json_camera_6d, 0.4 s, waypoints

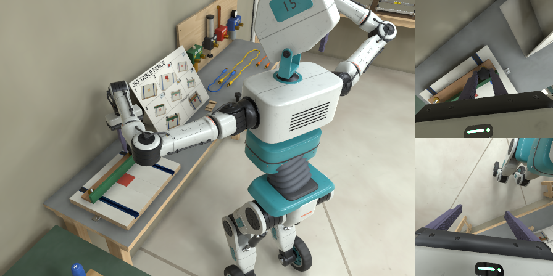R 466 -389 1532, 0 78 63, -88 31 -37, 128. L -309 31 1353, 0 77 64, 81 -37 45, 36. Base. Camera 965, 0 -77 -63
{"right": {"position": [0.466, -0.389, 1.532], "rotation": [0.482, 0.550, -0.682, -0.876, 0.305, -0.373], "gripper": 0.128}, "left": {"position": [-0.309, 0.031, 1.353], "rotation": [-0.586, -0.514, 0.626, 0.810, -0.373, 0.452], "gripper": 0.036}, "base": [0.000, 0.000, 0.000]}

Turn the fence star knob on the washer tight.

{"right": {"position": [0.466, -0.389, 1.532], "rotation": [0.481, 0.556, -0.679, -0.877, 0.306, -0.371], "gripper": 0.128}, "left": {"position": [-0.309, 0.031, 1.353], "rotation": [-0.586, -0.514, 0.626, 0.810, -0.373, 0.452], "gripper": 0.051}, "base": [0.000, 0.000, 0.000]}
